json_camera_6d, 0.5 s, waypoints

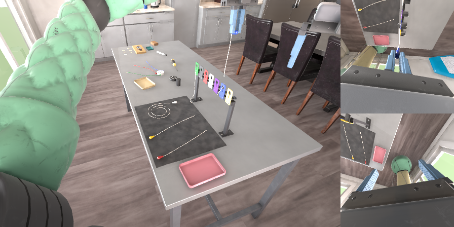R 341 -103 400, 1 78 62, 84 33 -43, 110. L 234 -301 640, 3 88 48, 98 -11 14, 12. Camera 657, 0 -78 -62
{"right": {"position": [0.341, -0.103, 0.400], "rotation": [0.541, -0.525, 0.657, 0.841, 0.332, -0.427], "gripper": 0.110}, "left": {"position": [0.234, -0.301, 0.640], "rotation": [-0.180, -0.469, 0.865, 0.983, -0.115, 0.142], "gripper": 0.012}}

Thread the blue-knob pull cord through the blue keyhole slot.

{"right": {"position": [0.342, -0.103, 0.400], "rotation": [0.541, -0.526, 0.657, 0.841, 0.333, -0.426], "gripper": 0.110}, "left": {"position": [0.233, -0.284, 0.654], "rotation": [-0.181, -0.469, 0.864, 0.983, -0.114, 0.143], "gripper": 0.009}}
